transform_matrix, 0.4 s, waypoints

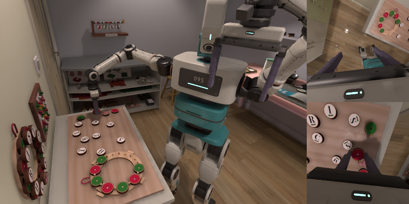R 274 -622 81, 0 0 -100, -53 -85 0, 52. L 395 195 536, 0 0 -100, 0 -100 0, 128. Base. Camera 905 262 745, -72 -49 -49, -57 82 4
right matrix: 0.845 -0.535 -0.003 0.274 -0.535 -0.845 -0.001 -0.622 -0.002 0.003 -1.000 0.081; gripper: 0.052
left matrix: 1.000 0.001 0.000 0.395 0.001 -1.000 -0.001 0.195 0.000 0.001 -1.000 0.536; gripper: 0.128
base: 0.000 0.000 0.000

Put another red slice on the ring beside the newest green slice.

right matrix: 0.846 -0.534 -0.001 0.350 -0.534 -0.846 0.001 -0.479 -0.002 0.000 -1.000 0.085; gripper: 0.043
